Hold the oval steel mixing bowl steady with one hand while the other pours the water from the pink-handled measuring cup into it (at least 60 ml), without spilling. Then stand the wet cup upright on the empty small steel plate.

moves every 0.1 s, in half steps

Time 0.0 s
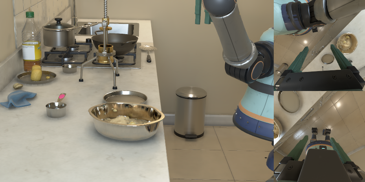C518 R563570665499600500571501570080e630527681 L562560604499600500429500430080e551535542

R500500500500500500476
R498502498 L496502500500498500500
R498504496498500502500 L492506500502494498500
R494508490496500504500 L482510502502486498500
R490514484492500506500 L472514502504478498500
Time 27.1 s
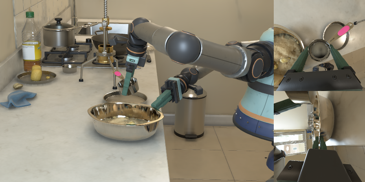C518 R512629592443523421519597514004e597604687 L489622618479594527522477595070e529566536

L491500544498532514500
L491500544498532514500
L491500546498534516500
L491500544498534516500
L491498544498534514500
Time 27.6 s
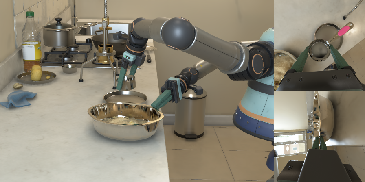C518 R512629592443523421519597514004e597604687 L487622631476592532553485583070e526558545

L491498544498534514500
L491500546498532514500
L491502544500532514500
L491506542500532514500
L494518534498524512500
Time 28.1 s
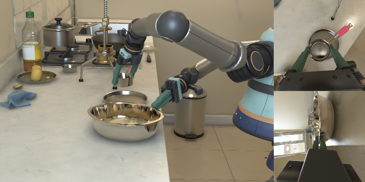C518 R512629592443523421519597514004e597603687 L485623643475589537578496563070e522555554

L496532526498518510500
L498542514500512506500
L498546504
L500538502
L500524500500500500500
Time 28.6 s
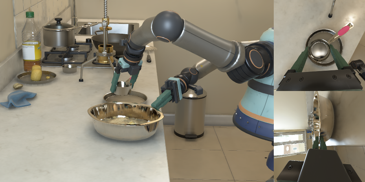C518 R512629592443523421519597514004e597603687 L484633647474588539584500555070e520556559

L502512500
hold
L500500500
hold
hold
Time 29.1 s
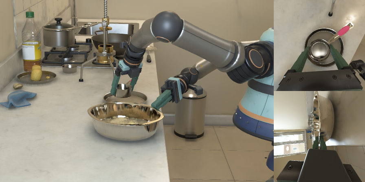C518 R512629592443523421519597514004e597604687 L484635647474588539584500555070e519557560

hold
hold
hold
hold
hold
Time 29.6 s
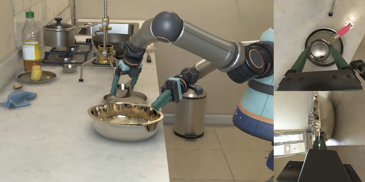C518 R512629592443523421519597514004e597603687 L484635647474588539584500555070e519557559

hold
hold
hold
hold
hold
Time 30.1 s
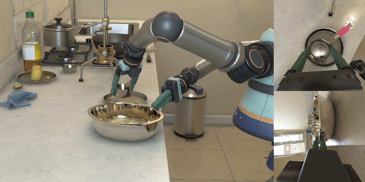C518 R512629592443523421519597514004e597603687 L484635647474588539584500555070e519557559

hold
hold
hold
hold
hold
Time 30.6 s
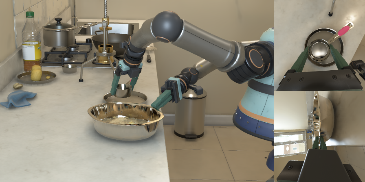C518 R512629592443523421519597514004e597603687 L484635647474588539584500555070e519557559

hold
hold
hold
hold
hold
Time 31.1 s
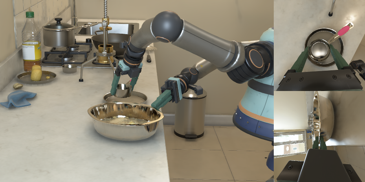C518 R512629592443523421519597514004e597603687 L484635647474588539584500555070e519557559

hold
hold
hold
hold
hold
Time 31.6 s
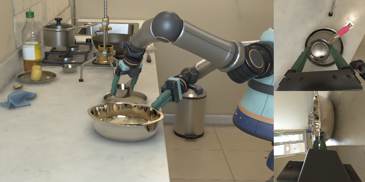C518 R512629592443523421519597514004e597603687 L484635647474588539584500555070e519557559

hold
hold
hold
hold
hold
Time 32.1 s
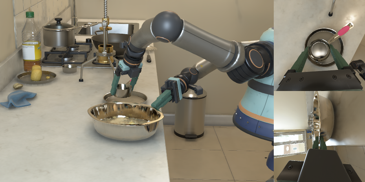C518 R512629592443523421519597514004e597603687 L484635647474588539584500555070e519557559

hold
hold
hold
hold
hold
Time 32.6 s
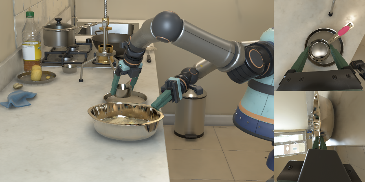C518 R512629592443523421519597514004e597603687 L484635647474588539584500555070e519557559

hold
hold
hold
hold
hold
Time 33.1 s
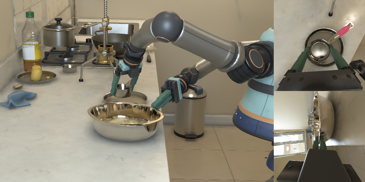C518 R512629592443523421519597514004e597603687 L484635647474588539584500555070e519557559

hold
hold
L500502500
L500506500
L500512500
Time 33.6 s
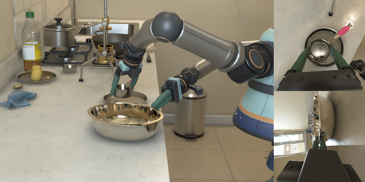C518 R512629592443523421519597514004e597603687 L484635647474588539584500555070e519557560

L500518500
L500520500
L500518500
L500516500
L500512500
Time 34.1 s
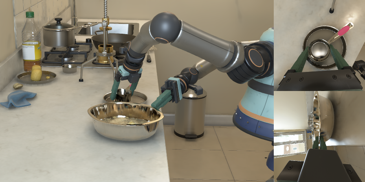C518 R512629592443523421519597514004e597603687 L484640647474588539584500555070e518558561

L500506500
L500504500
hold
hold
hold
